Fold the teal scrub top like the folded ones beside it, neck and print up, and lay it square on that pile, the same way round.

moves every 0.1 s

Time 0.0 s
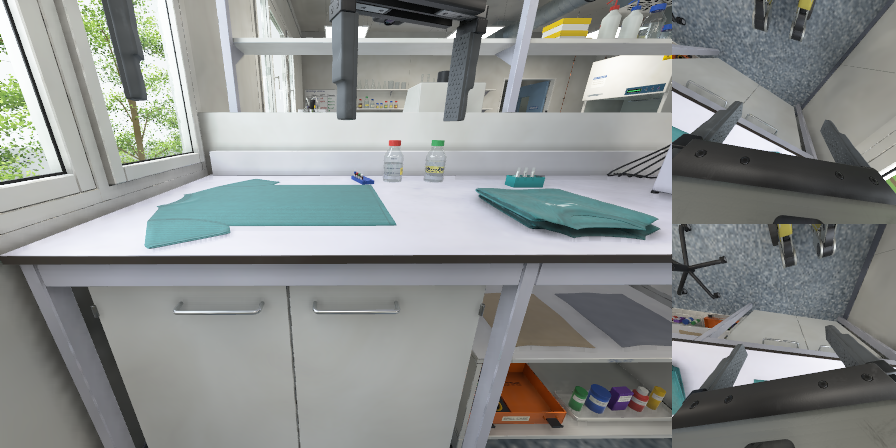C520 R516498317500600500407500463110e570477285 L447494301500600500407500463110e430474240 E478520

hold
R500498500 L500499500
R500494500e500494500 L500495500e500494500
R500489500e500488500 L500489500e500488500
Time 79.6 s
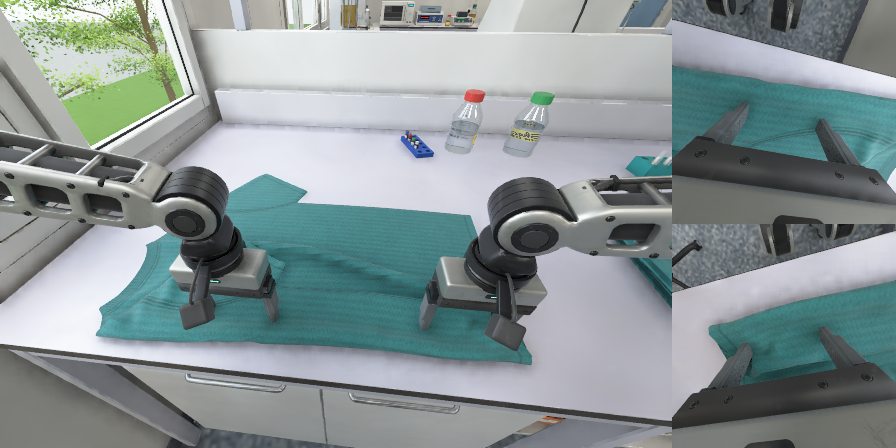C542 R546596300500600500401500511094e611523274 L462596306500600500401500511094e396517292 E506541

R500502500 L500502500
R500502500500500500497 L500503500500500500497
R500502500 L500502500500500500509
R500503500 L500502500
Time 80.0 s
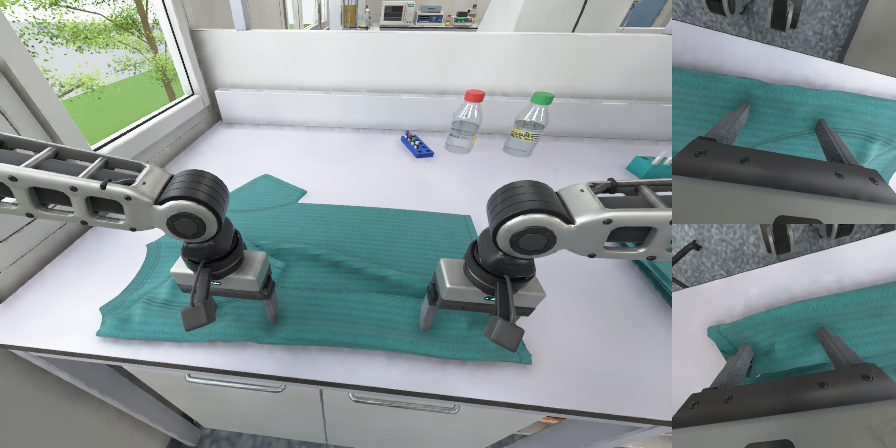C542 R546597300500600500401500511091e611524274 L462597306500600500401500511093e396518292 E506541

L500502500
R500502500 L500503500
R500502500
R500502500500500500503 L500502500
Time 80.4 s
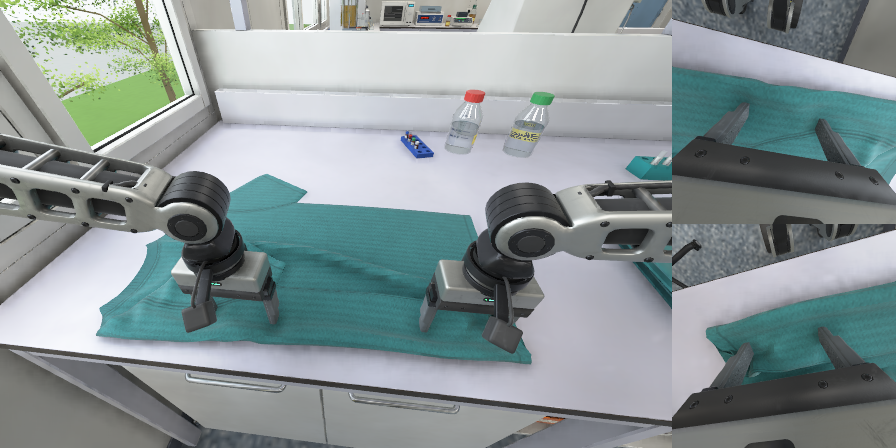C541 R546597300500600500401500511091e611524274 L462598306500600500401500511093e396518292 E506541

R500502500
hold
R500502500499500500497
hold
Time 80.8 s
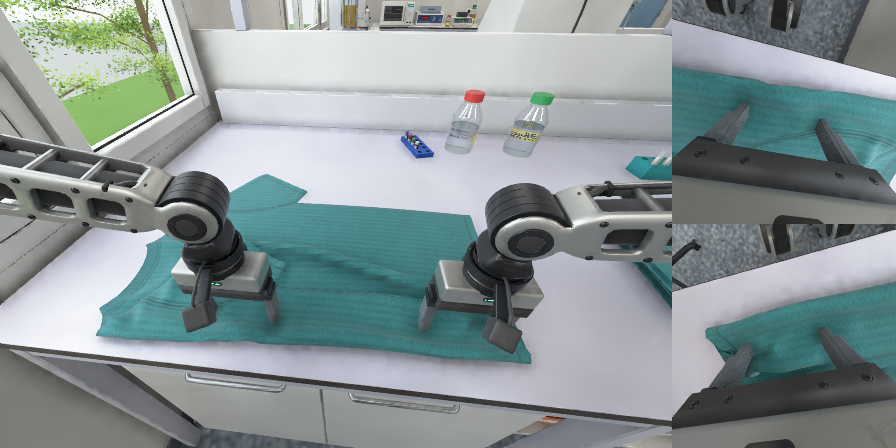C541 R546597300500600500401500511093e611524274 L462598306500600500401500511093e396518292 E506541

hold
hold
R500502499 L500502499
R500502497 L500502498
R500501494500500500503 L500502496
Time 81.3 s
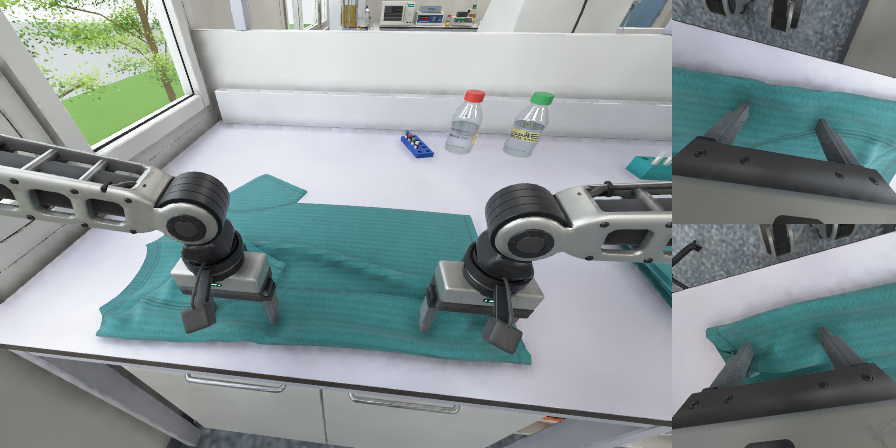C542 R546597299500600499401500511091e611524274 L462597306500600500401500511093e396518292 E506541

R499502492 L499502493
R499502491 L499502491
R499502491500500500497 L499502491
R500502490 L499502491
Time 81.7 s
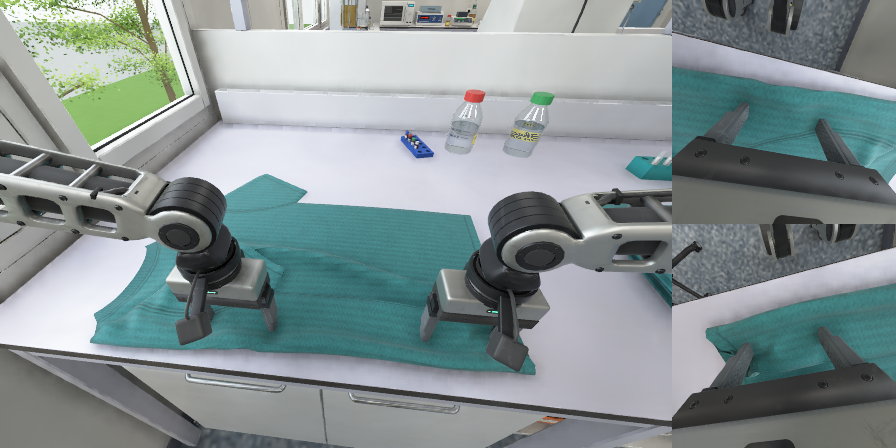C541 R546597296500600500401500511091e612524274 L462597303500600500401500511093e395518292 E506541

R500502489 L498502491
R499502489 L498502491
R499502491 L499502491
R499502492 L499502492
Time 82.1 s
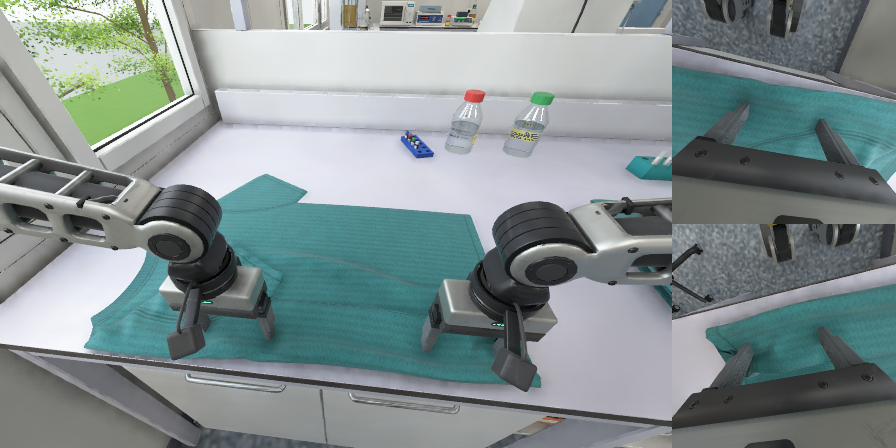C541 R545597292500600500401500511091e612525273 L462597299500600501401500511093e394518291 E506541

R500502493499500500503 L499502494
R500502494 L499502495
hold
R500502499499500500497
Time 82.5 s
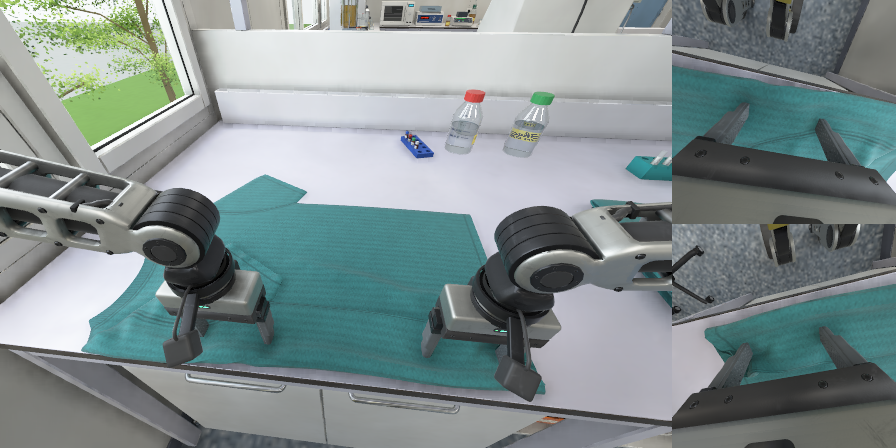C541 R545597290500600500401500511094e613525272 L461597298500600501401500511093e394519291 E506541

hold
R500502499
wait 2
R500502498 L499502498
R500502496500500500503 L499502497
R500502494 L499502495
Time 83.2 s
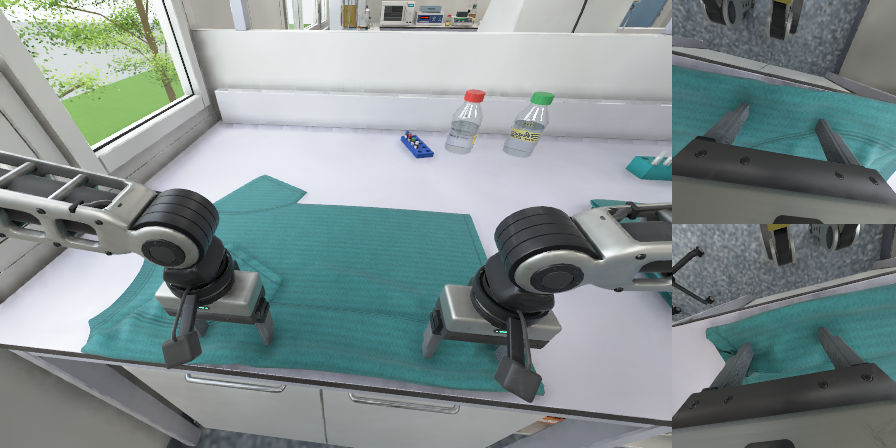C542 R545597290500600500401500511094e613525272 L461597298500600500401500511093e394519291 E506541

R500502493 L499502493
R500502493499500500497 L499502493
R500502493 L499503494
R500502495 L499503495
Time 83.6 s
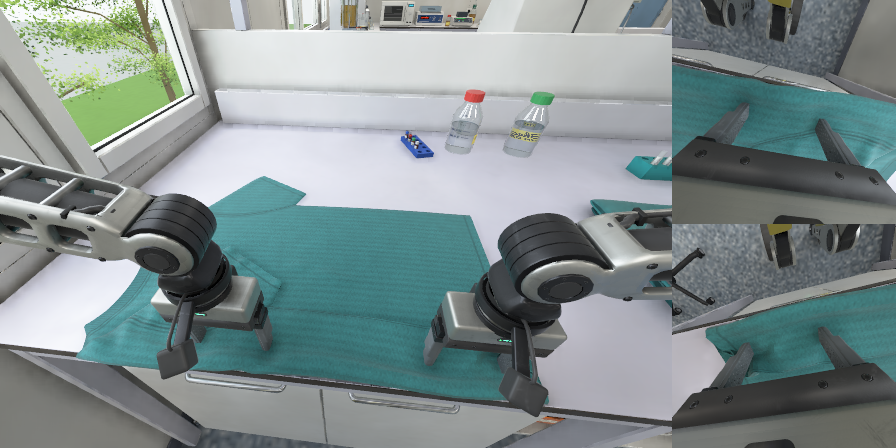C541 R545597287500600500401500511092e613525272 L461598296500600501401500511093e393519290 E506541

hold
hold
hold
R500502499500500500503
hold
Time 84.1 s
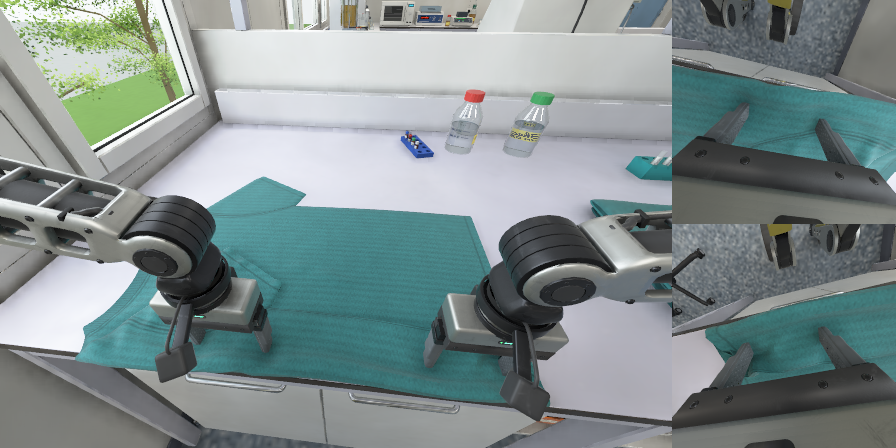C541 R545597287500600500401500511094e613525272 L461598295500600501401500511093e393519290 E506541

R500502499499500500497
hold
hold
R500496499500499500500 L499497499499499500497
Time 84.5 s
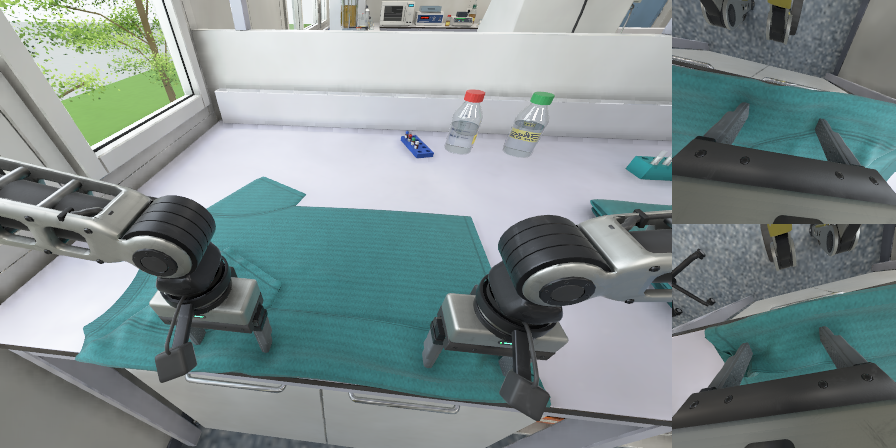C541 R545597287500600499401500511094e613525272 L461598295500600501401500511093e393519290 E506541

R500491500500497500506 L499491500
R501487501500497500500 L499487501500500500500
R501485502500497500500 L500486503501500500497
R501485503500497500500 L500486504
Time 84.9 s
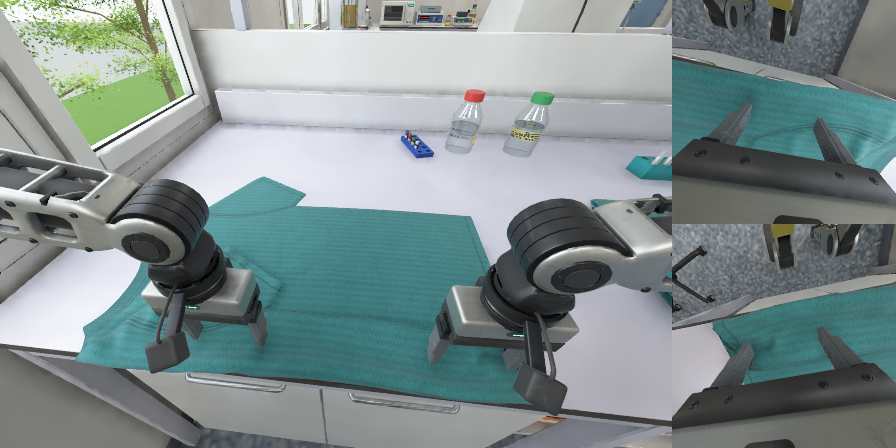C542 R545592287500600500400500507090e614523271 L461593296500600501401500511087e392517288 E506541

R501487503500496499500 L499487504
R501489504500496499500 L500488505
R501491505500496500494 L500490506501500500500
R502493506500493500500 L499492509502500500500
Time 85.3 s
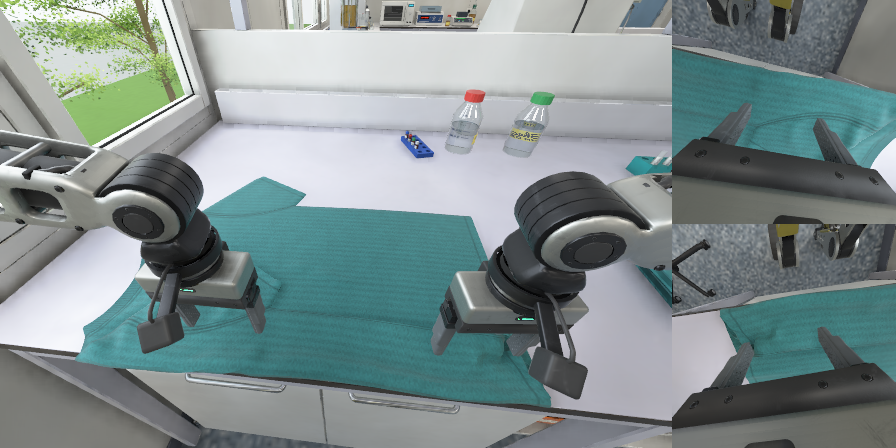C542 R545587289500600499400500501086e614520270 L461587298500600501401500510087e391515287 E506541

R502495508500490500495 L499493512503500500495
R503495510500488500500 L498494515504500500500
R504495513500487500497 L498494518504500500494
R506496516500487500500 L497494522504500500500
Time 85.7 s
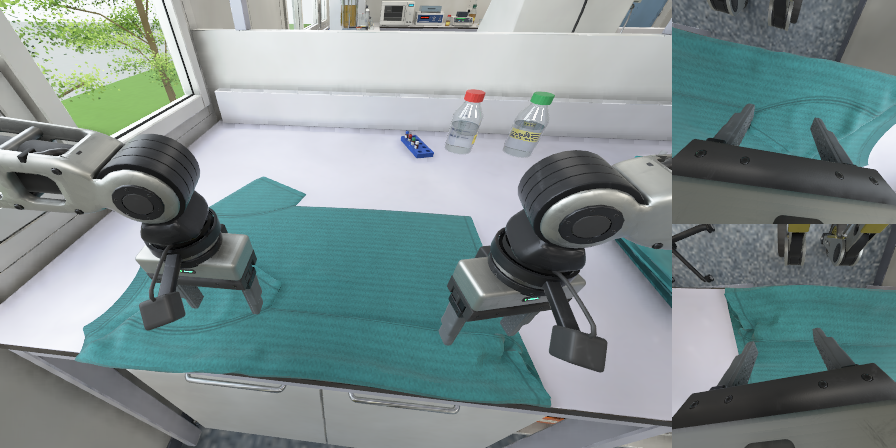C542 R547585293500600500401500484078e614520270 L460585304500600506401500510080e391514286 E506541

R507496518500487500496 L497494526504500500497e500496499
R508496521500487500500e499497500 L496494530504500500500e501496500
R508496523500487500496 L496494533504500499497e502498501
R508496525500487500500 L495495535504500499500
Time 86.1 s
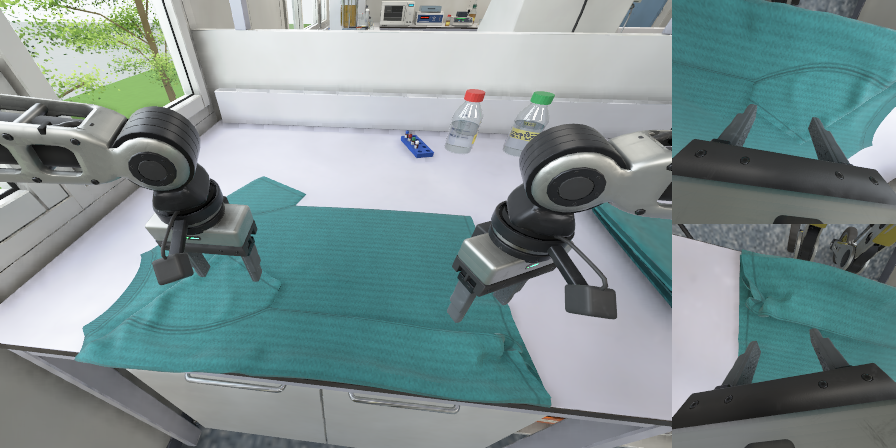C541 R550583302500600499406500465070e614519270 L459582317501599512401500510074e391513286 E506541

R509497526500486500496 L495496537505500500496
R509497528500486500500 L496496538505500500500
R510498528500486500496 L496495539505500500497
R510498528501486500500 L495496540505500499500e508498507
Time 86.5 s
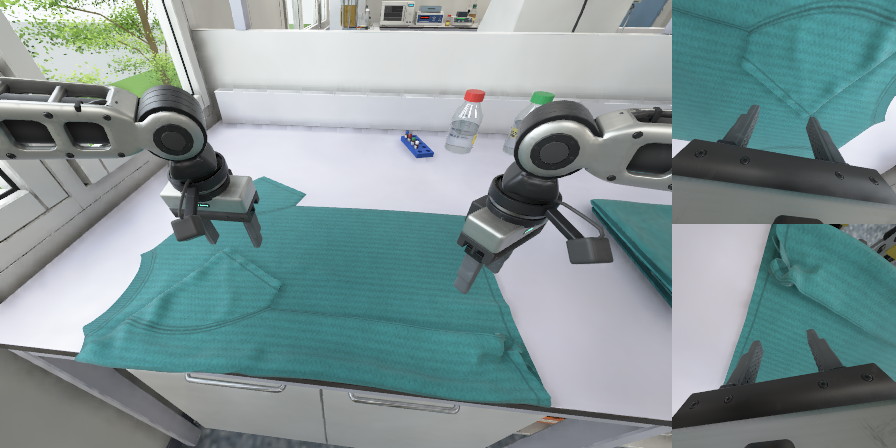C542 R554582314500600499416500446062e612520272 L457580333501598519401499510067e393513289 E506541

R510498528501486500496 L495497540505500499497
R509498528500486500500 L495497540505500500500
R509499527500486500497 L496498538505500500497
R508499525501486500500 L496499536505500499500
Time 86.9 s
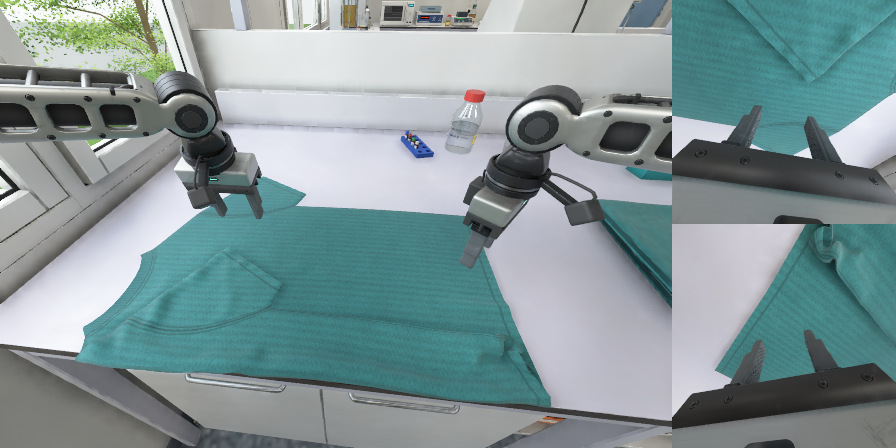C542 R558581326500600499429499430055e609521275 L455579350502597525401499510061e397514292 E506541

R507499523501487500500e492498508 L496500533504500499500
R507500521500488500500 L497500532504500500500
R507501521500489500495 L498501531505500500496
R506502520500490500500 L498502529505500500500e511501508
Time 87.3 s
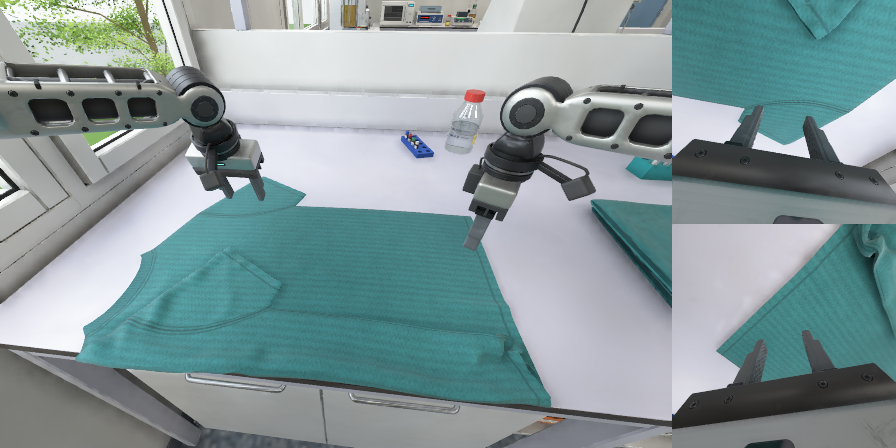C542 R561581335500600499443499418050e606521279 L453579364503595531401500511057e402516296 E506541

R506503519501491500500 L497503528504500500500
R506503518501491500500 L498502528504500499500
R506503518500491500496 L498504528504500499496
R505504518500491499500 L498506527504500500500
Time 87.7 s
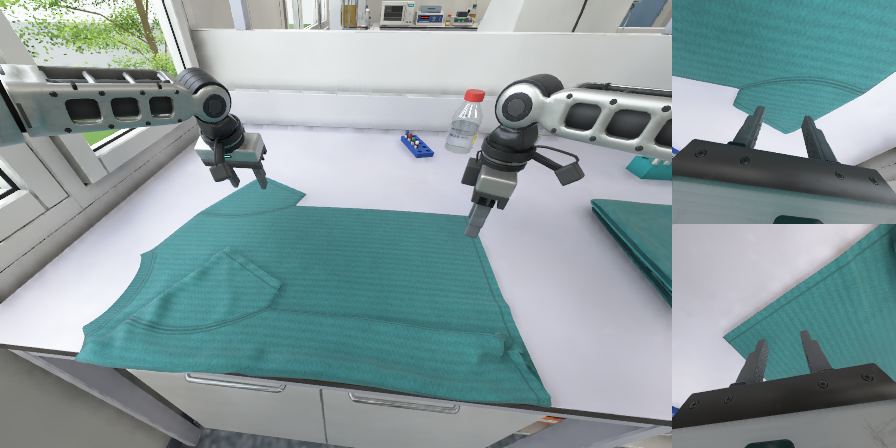C542 R564582343500600499455499411046e602522283 L452580376504593536401500510053e407518300 E506541

R505505517501491499500 L499506526504500500500
R505505517501491500500 L499506525504500500500
R505505516500491500496 L499506525504500499497
R505506515500492500500 L499507524503500499500
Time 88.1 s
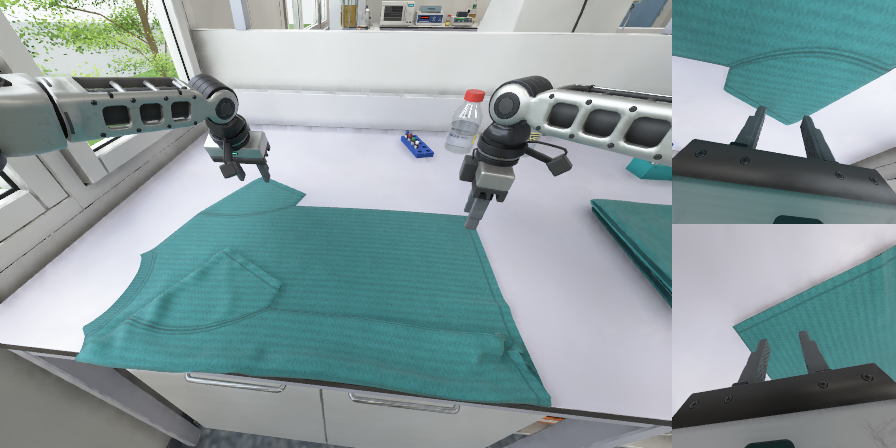C541 R566584350500600500466500406042e598524286 L452582386504591540401499511049e412522304 E506541

R504506515500492500500 L498508523503500500500
R504506514500492500500 L499508522503500500500
R504506513500493500497 L499507522504500500497e517507507
R504506513501493500500 L499507521504500500500
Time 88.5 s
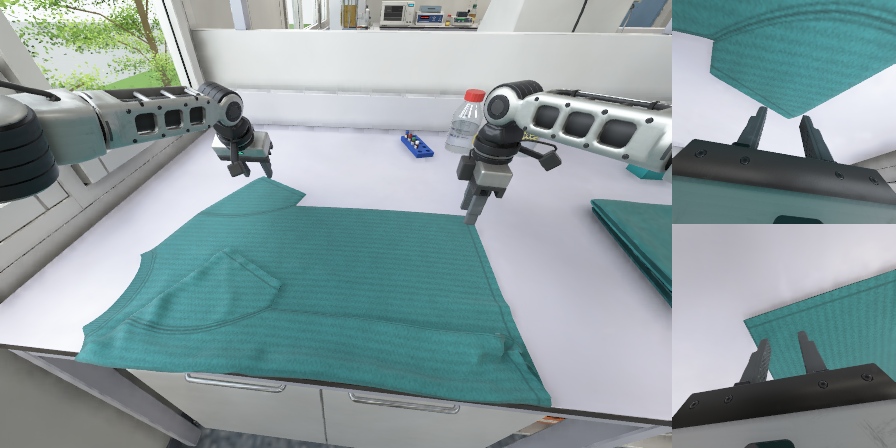C542 R568587356500600499479499402039e593527290 L451586397505589545401500511047e420526307 E506541

R503506513501493500500 L500507519503500500500
R503506512500494500500 L500508518502500500500
R503505511500494500500 L500507517503499499500
R502503506 L499504511
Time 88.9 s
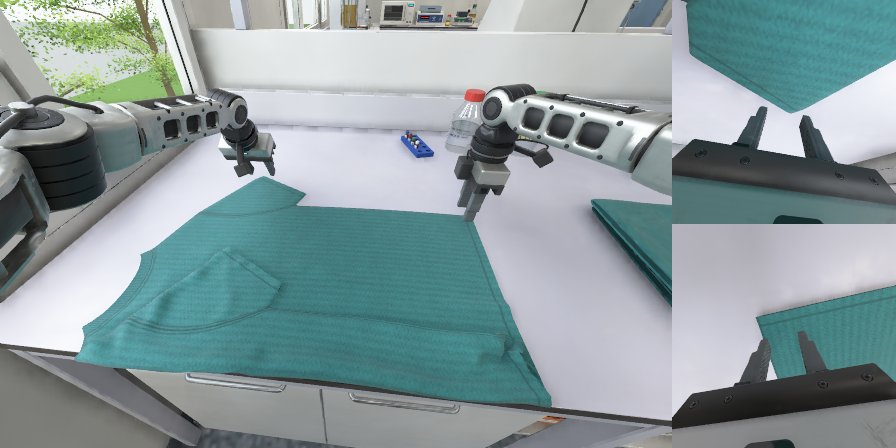C542 R569589362500600499488499401039e588529292 L451589405505588548401500510047e428531310 E506541

L499501504501500500500
hold
hold
R501502500e500497500 L500502500
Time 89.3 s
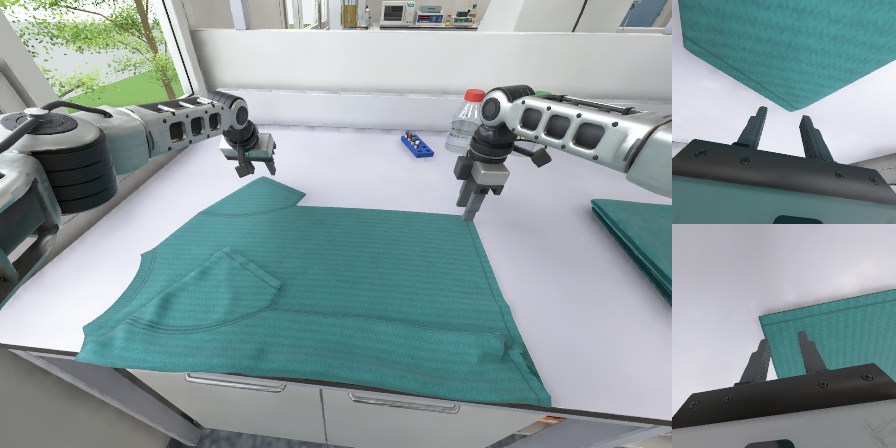C542 R569589362500600500489500401039e588529293 L451590406505587549401500510047e429532310 E506541

R502504500 L499503500
R502505500 L499505500
R502507499 L499506500
R503508499 L500506500
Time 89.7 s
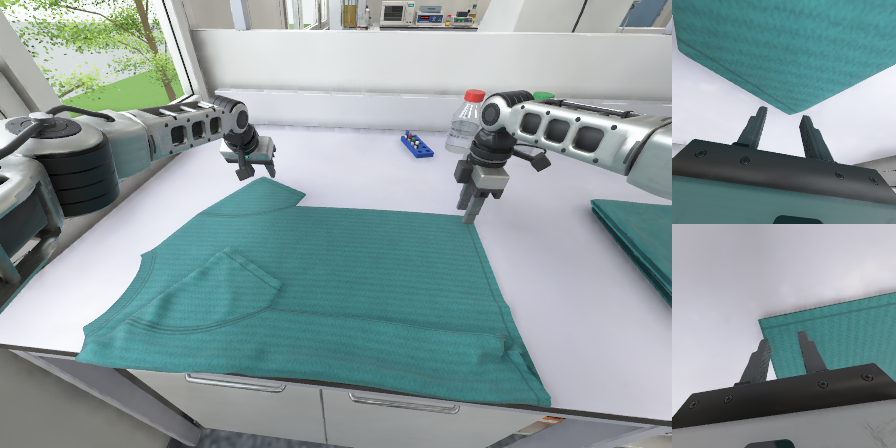C542 R570592362500600500489500401039e588529292 L451592406505587549401500510047e429533310 E506541

R503508499 L500506500
R503508499 L500506501
R502508499 L499506501
R502506499 L499505500
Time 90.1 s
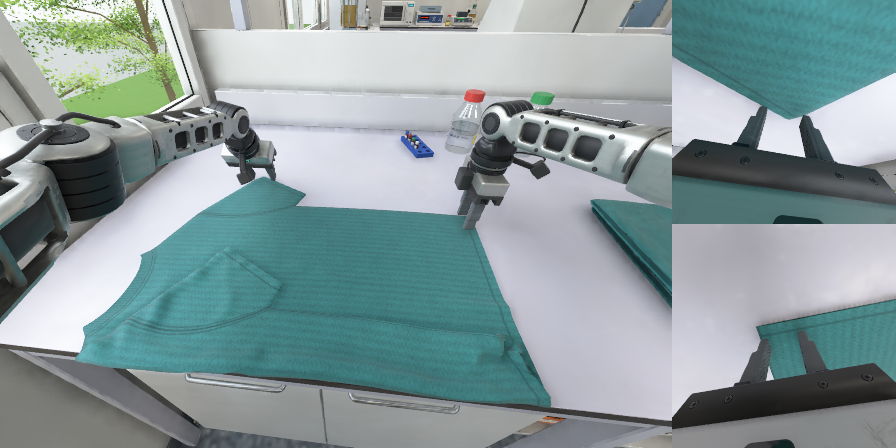C542 R571595361500600500489500401039e589531292 L451594406505587549401500510047e430535310 E506541

R501504499 L500504500
L500502500501500500500
R500501500
hold
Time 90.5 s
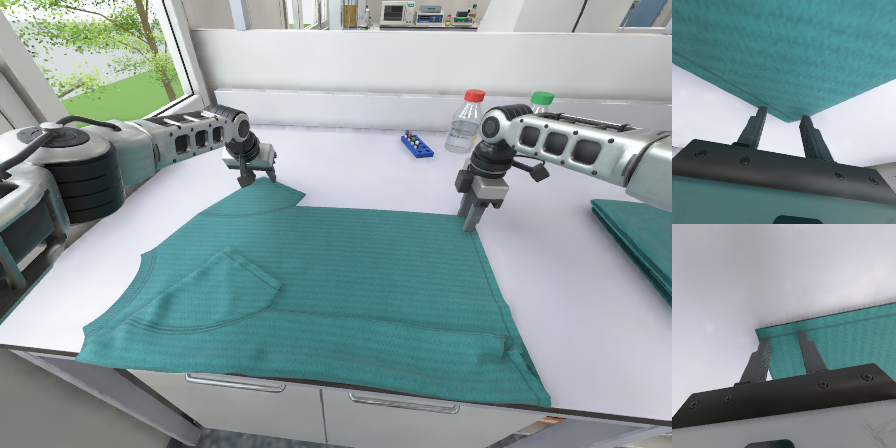C542 R572596361500600500489500401039e589532292 L451595406505587550401500510047e430535310 E506541

hold
R500501500
R500502500 L500501500
R500503500 L500502501
R500503500 L500503501
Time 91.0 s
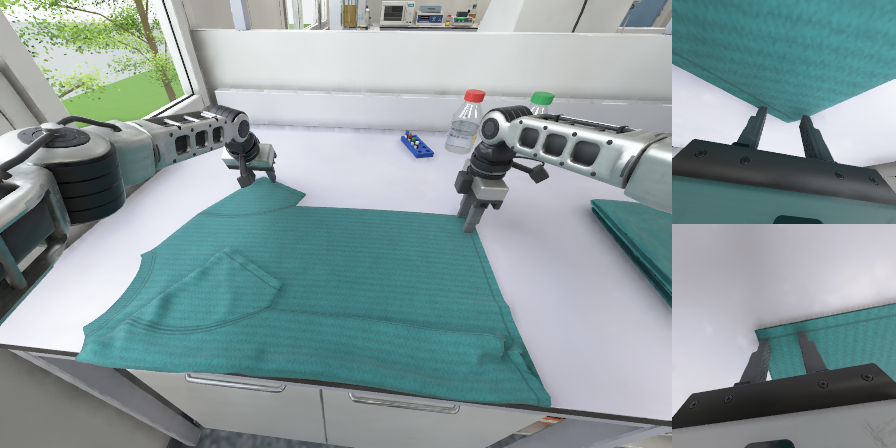C542 R572597361500600500489500401039e589532292 L451596406505587550401500510047e430535310 E506541

R500503500500500500497 L500502501
R500503500 L500502502
R500504500 L501503502500500500497
L501504502500500500496
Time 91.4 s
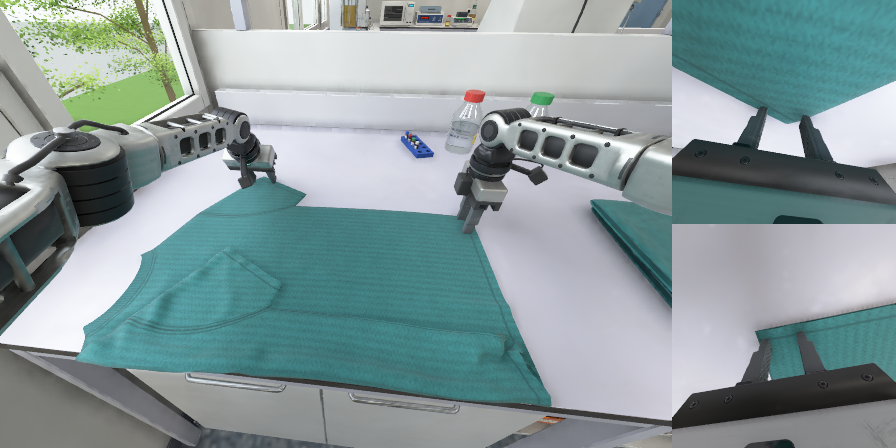C541 R572598361500600500489500401036e589533292 L451597407505587550401500510044e432537311 E506541

R500504500
L500504502
R500504500500500500500
hold
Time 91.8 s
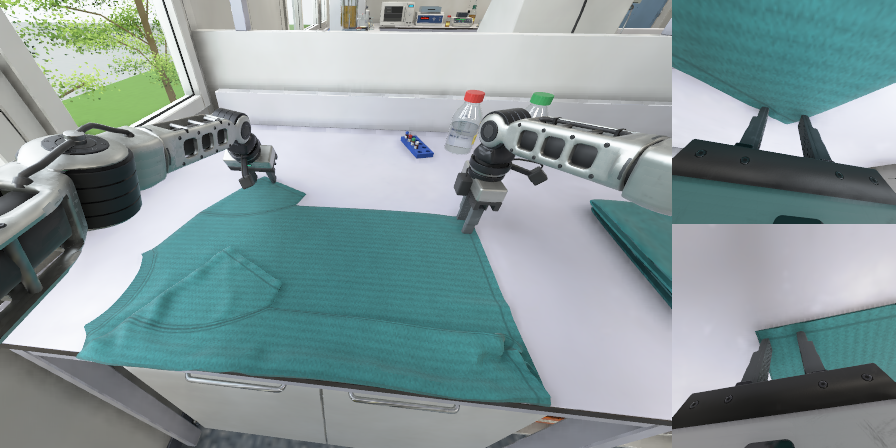C541 R572598361500600500489500401036e589533292 L451597408505586550401500510043e433537311 E506541

L500504500499500500503
hold
hold
hold
hold
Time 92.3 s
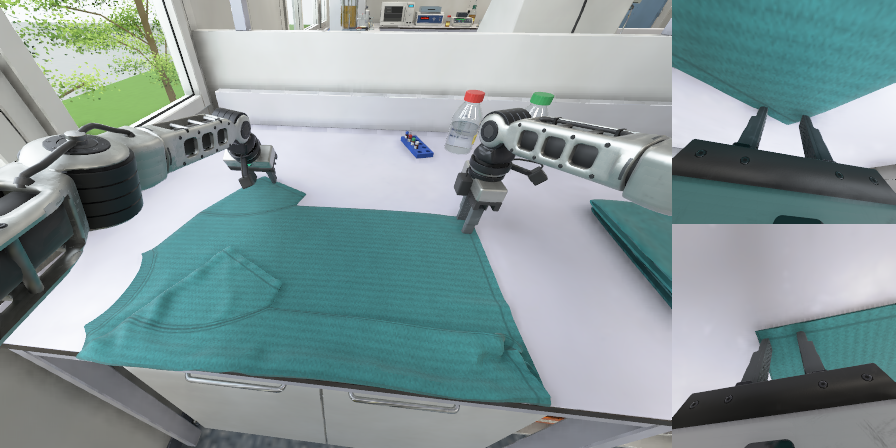C541 R572598361500600500489500401036e589533292 L451597408505587550401500510045e434537311 E506541

R500505500500500500494 L500504500500500501490
L500504500500500501490
R500504501
L500505501499500500500
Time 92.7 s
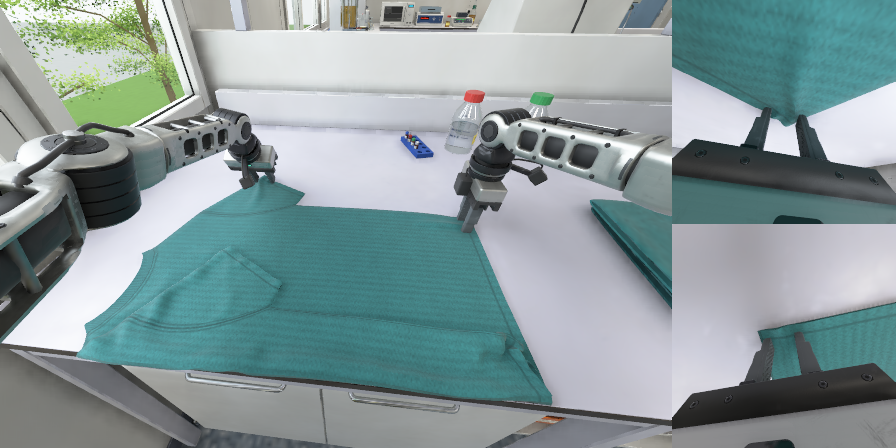C541 R572598361500600500489500401030e589533292 L451597408505586550401500510035e433537311 E506541

R500504500500500500494 L500505500499501500494
hold
R501505501
hold
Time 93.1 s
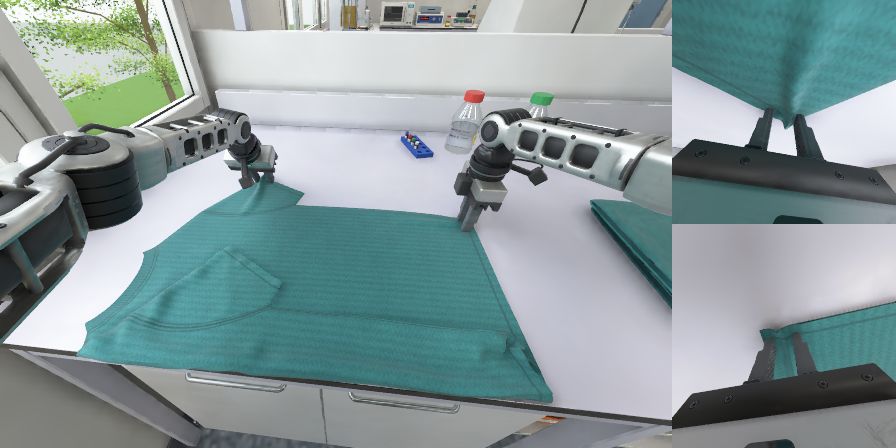C541 R572598362500600500489500401024e589533292 L451597408506586550401500511030e434537311 E506541

R500505500500500500493 L499505500499499500492
hold
hold
R501504501
R501504501499500500494 L500505500499500501492
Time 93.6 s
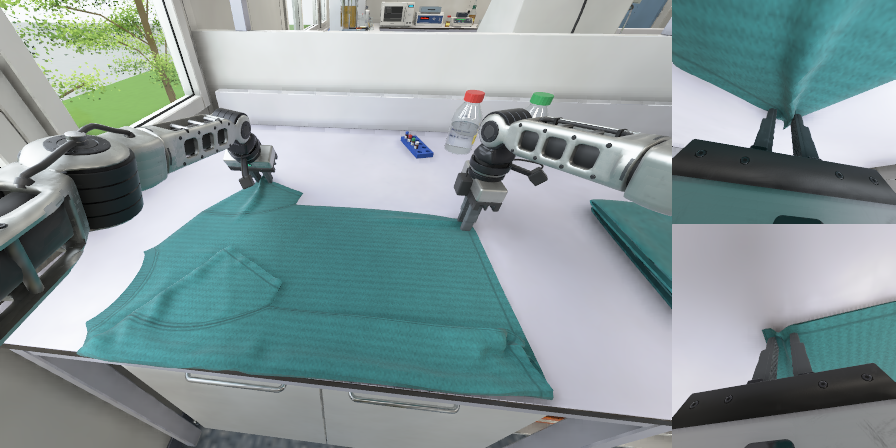C541 R572598361500600501489501401018e589533292 L451597408505586550401500510022e434537311 E506541

hold
R500505500
hold
R500504500500500500496 L500505500500500500494
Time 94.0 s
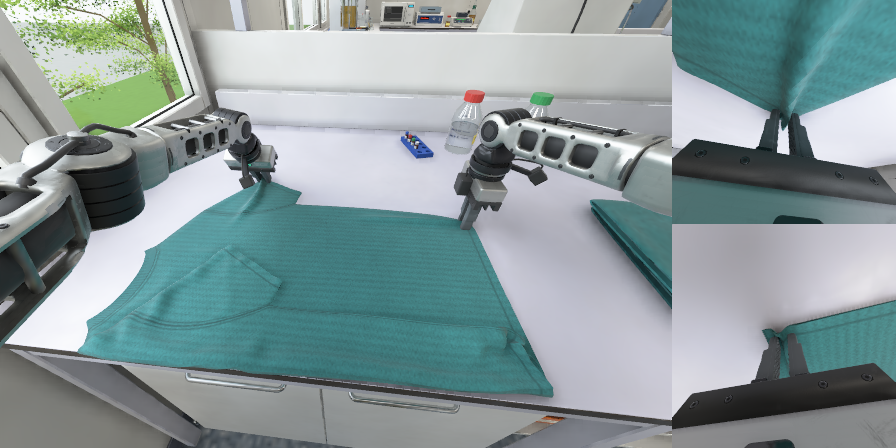C541 R572598361500600500489500401012e589533292 L451597408505587550401500510014e434538311 E506541

hold
hold
R501505501
R501505501500500500495 L499505500499500500495
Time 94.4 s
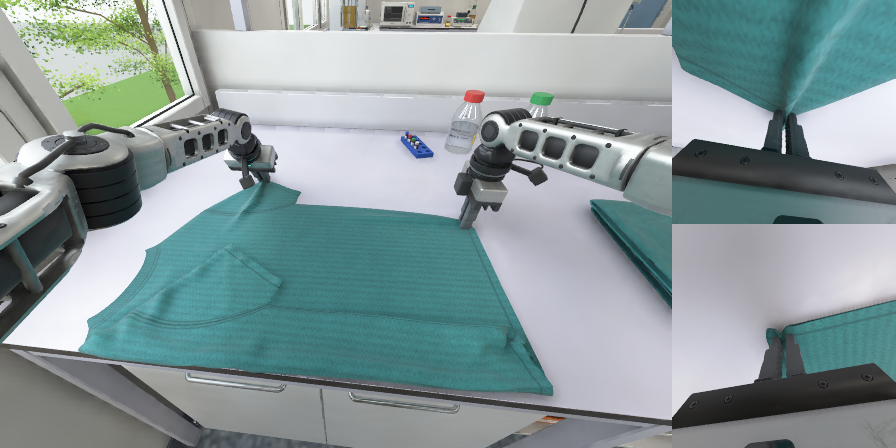C541 R572598361500600500489500401007e589533292 L451597408505586550401500510007e433537311 E506541

hold
R501504500
L500505501499500501500
hold
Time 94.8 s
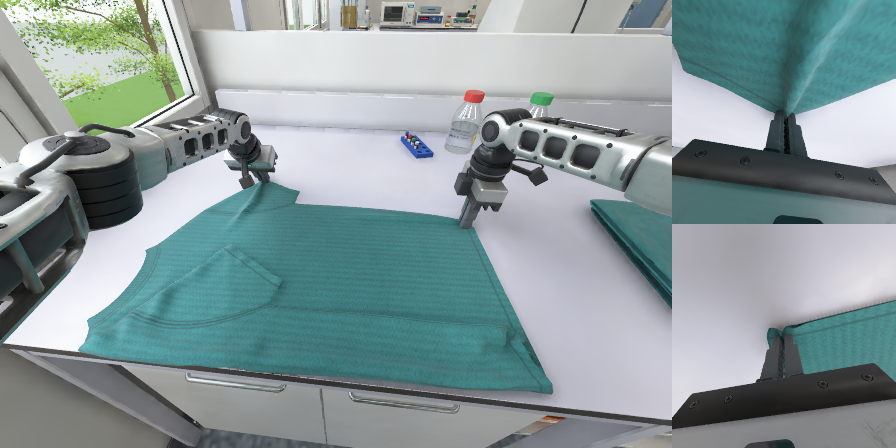C541 R572598361500600501489501401004e590533292 L451597408505586550401500511003e434538311 E506541

hold
R500505501 L499505500
hold
hold
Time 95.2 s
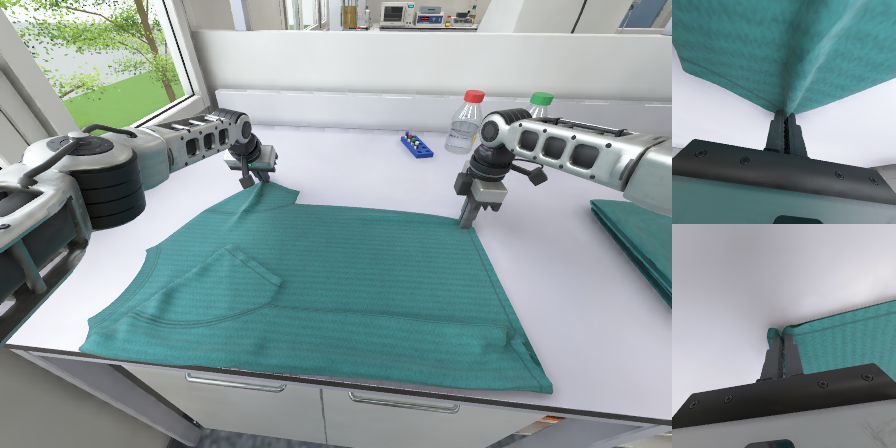C541 R572598362500600501489501401004e589533292 L451597408505586550401500511003e434538311 E506541

R501503500500500499500 L500498498
R500501500501500499500 L500490497500500500500
R500499500502500500500 L500484497501500500500
R501497499503500500500 L501481496501500500500
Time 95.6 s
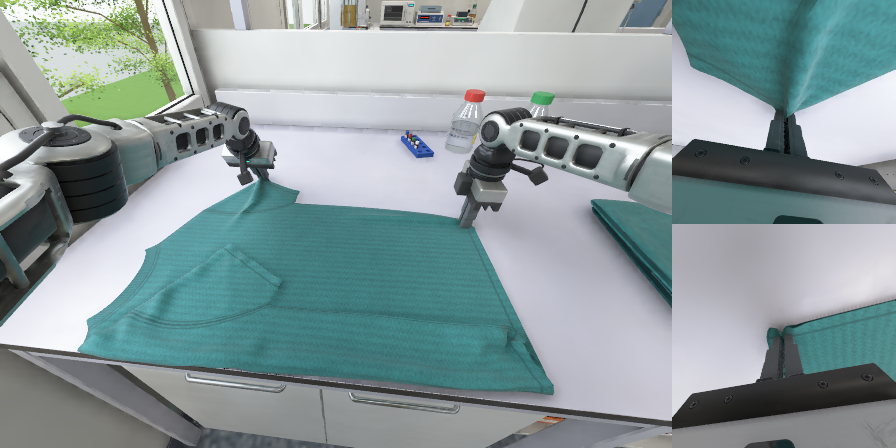C542 R572598361500600502489502401004e591532291 L451593407505586550401500511003e430534310 E506541

R501495498503500500500 L502480494501500500500
R500494498503500499500 L501480493501500500500
R499494498503500499500 L501480493501500500500
R500494498503500500500 L501480493502500499500
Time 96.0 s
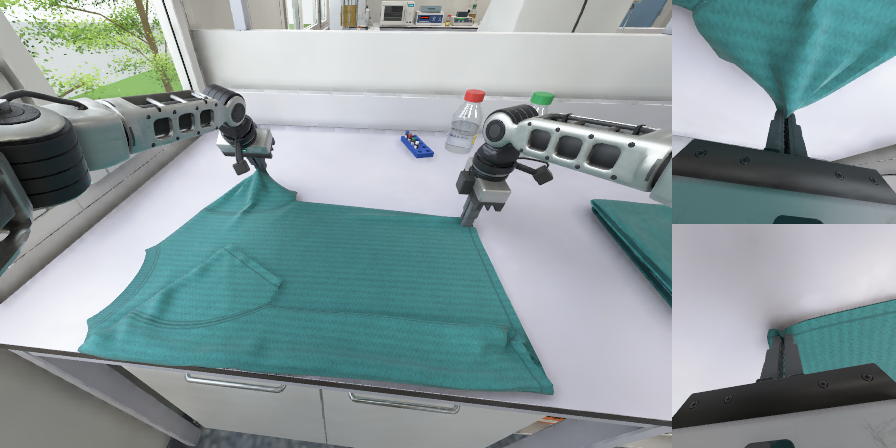C542 R571595360501600507489507401004e594531289 L452585404505585552401499511003e423528309 E506541

R501494498503500500500 L502480491
R500494497503500500500 L501481490501500500500e487485494
R499495497503500499500 L502480489502500500500e487482493
R500495497504500499500 L502480488
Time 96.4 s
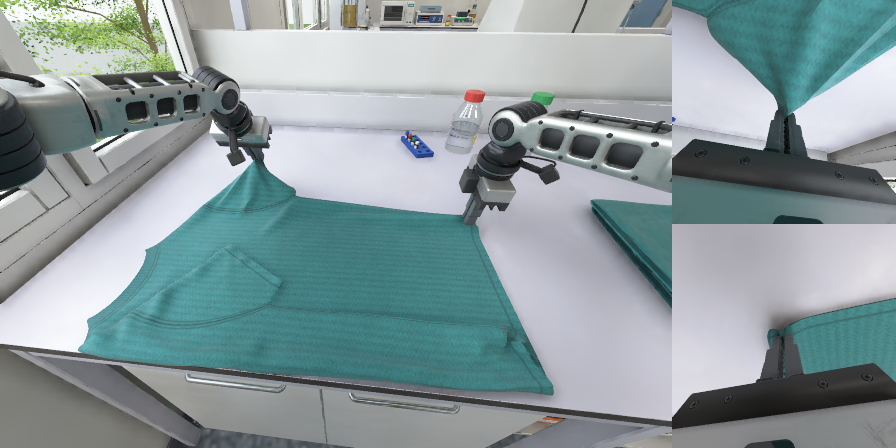C542 R571593359502599512489512401004e598529287 L452576400506584554401500511003e417522306 E506541

R500494496505500500500 L501480485502500500500
R500493495506500500500 L499480483502500500500
R500494493506500499500 L499481481502500500500
R500495493505500499500 L498482479502500500500
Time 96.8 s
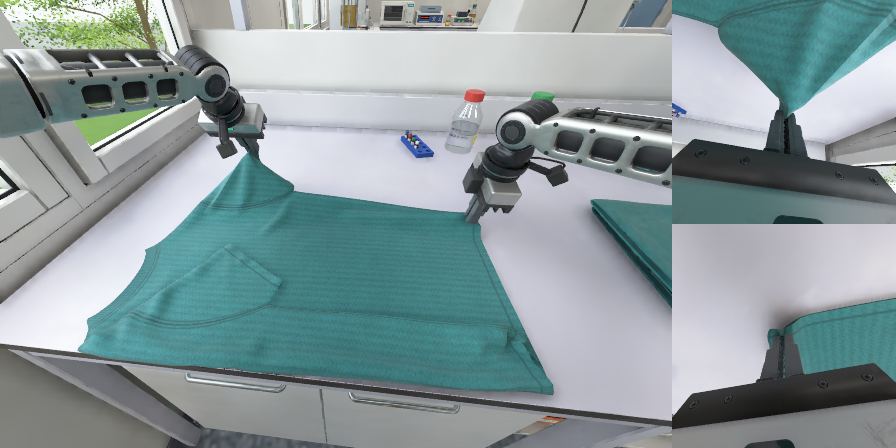C542 R571590357503598520490520403004e603527283 L452567393506582557401500511003e409516301 E506541

R499495493505500500500 L498484478502500500500
R499495492506500500500 L498486477
R500496492506500499500 L498488475501500499500
R500497492506500499500 L498489474502500499500e482492484
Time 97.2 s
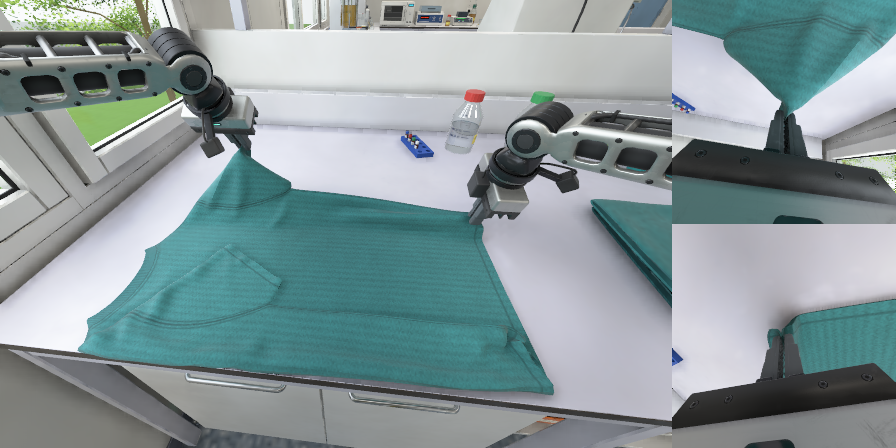C542 R571588354504596528490528405004e608526278 L451561383506580559401500511003e401513295 E506541

R499497491506500499500 L498491472
R499497491507500500500 L498492471501500500500
R500498491507500500500 L498494471501500500500
R500498491506500499500e508497490 L497495471501500500500
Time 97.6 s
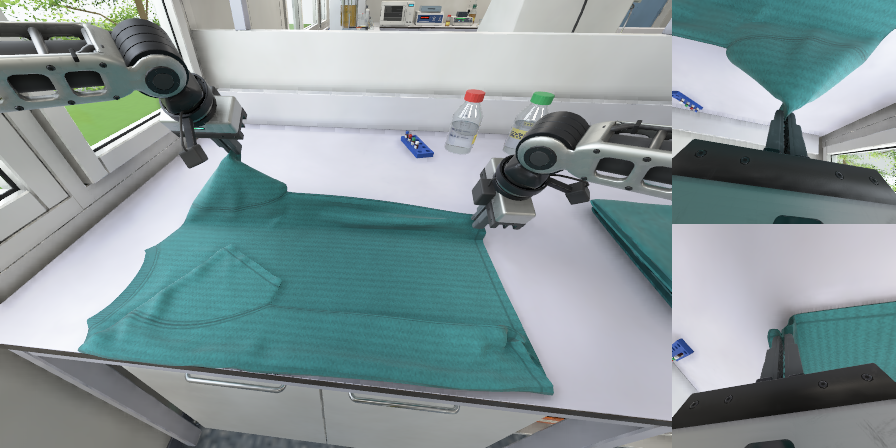C542 R571587350504593536490537407004e612526273 L451558372507579561401500511003e393511288 E506541

R499499492506500499500 L498497472501500500500
R499499492506500499500 L497499473
R499501492505500500500 L498503473
R500501492505500500500 L497504473
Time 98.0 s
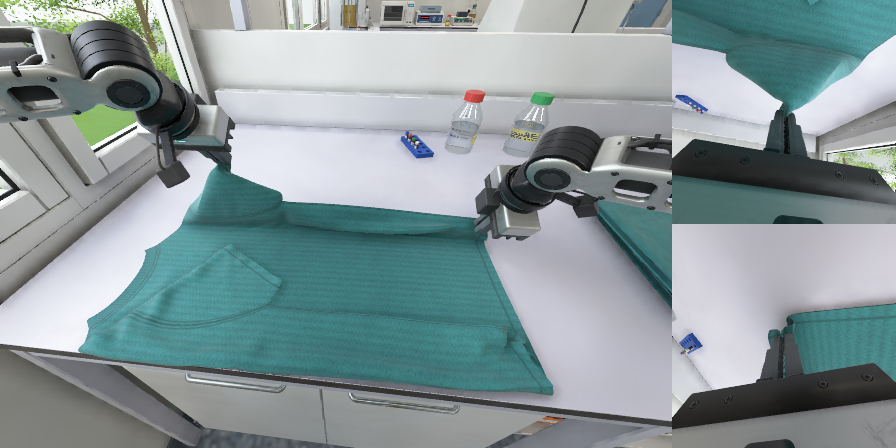C542 R571587346505589545490545411004e615526269 L449557358507578562401500511003e387513281 E506541

R499502493505499499500 L497506474
R499502493505500499500 L497507475e491503487
R499503494505500500500 L498509477e492502488
R500503494505500500500 L498510477
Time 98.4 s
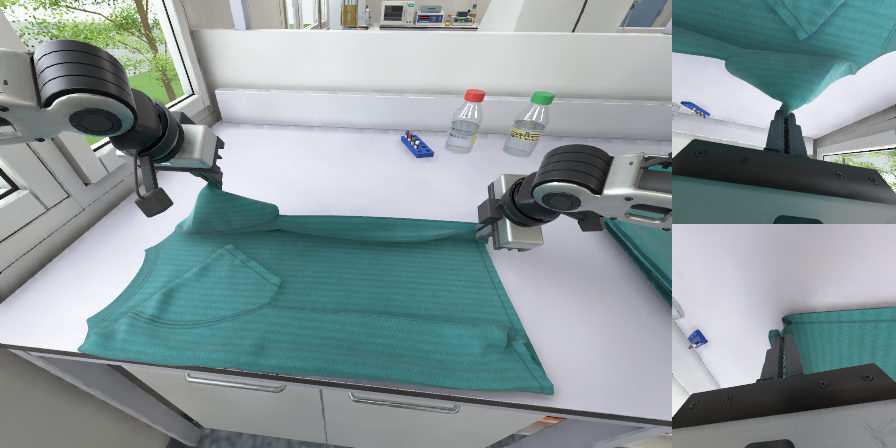C542 R570587343506585552491552415004e618527265 L448560347507578562401500511003e383514276 E506541

R500503494505500499500 L497511478
R500503494505500499500 L497513479
R500503495505500500500 L498516480
R500504495504500500500 L498518480
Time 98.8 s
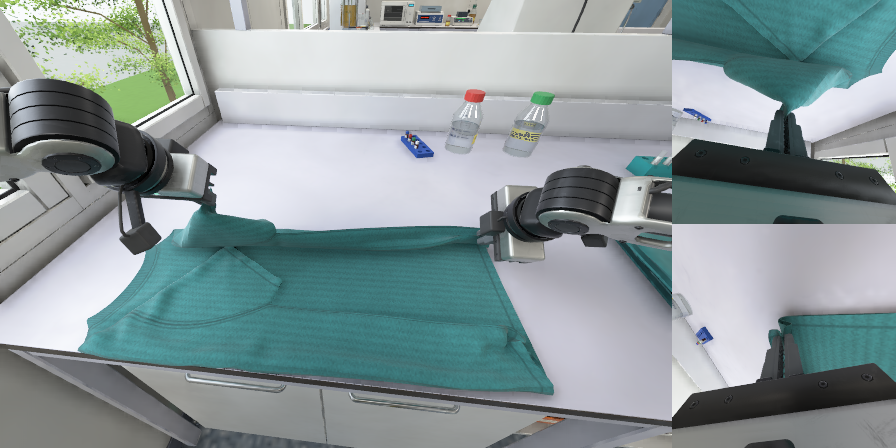C542 R570589341507581558491558419004e620529262 L447565338507578562401500511003e379518271 E506541

R500504495504500499500 L498518482
R500504496505500499500 L498519484
R500504496504500500500 L499519487
R499504496504500500500 L499518489
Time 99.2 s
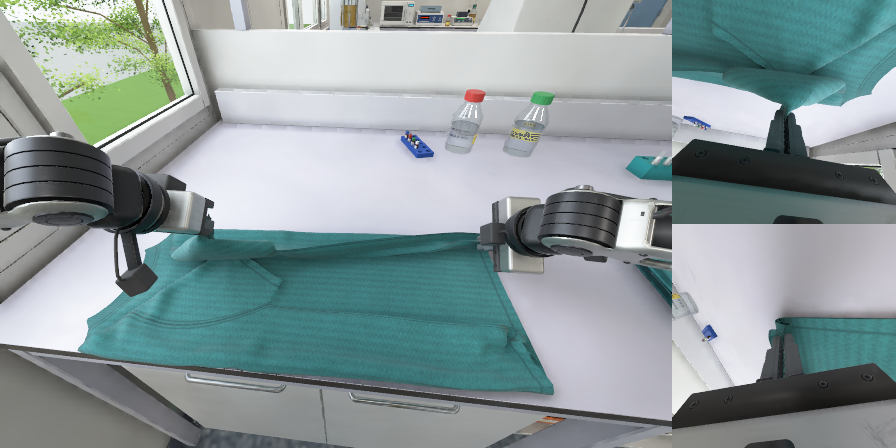C542 R570590339507578563492563423004e621531260 L446573331507578562401500511003e377522268 E506541

R499504497504500500500 L499517490
R500504497504500499500 L499517491499500500500
R500504498503500499500 L499516492
R500504498503500500500 L499516493
